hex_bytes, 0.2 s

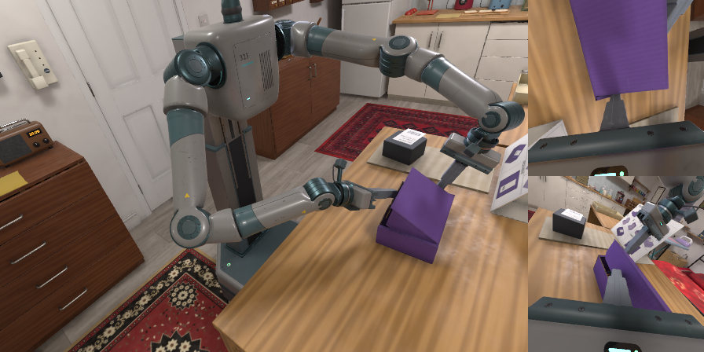R 310 582 656, 89 35 30, 41 -28 -87, 0. L 473 604 689, -24 95 19, -74 -31 60, 0. Base. Camera 1488, -8 58 81, 99 13 0

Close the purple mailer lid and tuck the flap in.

75C78D8127EC81A7E6FFF800800800800800800FF8800800800
